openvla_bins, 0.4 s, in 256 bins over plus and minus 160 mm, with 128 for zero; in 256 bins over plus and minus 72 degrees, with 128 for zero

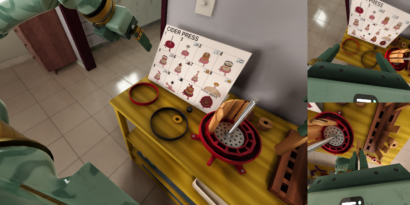R 375 68 351, -1 66 75, 97 19 -16, 7. L -66 -181 424, 35 11 93, 83 42 -37, 110. Base. Camera 1331, 0 -66 -75

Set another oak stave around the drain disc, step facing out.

108 73 161 128 103 99 1 128 128 128 128 128 128 255 128 128 128
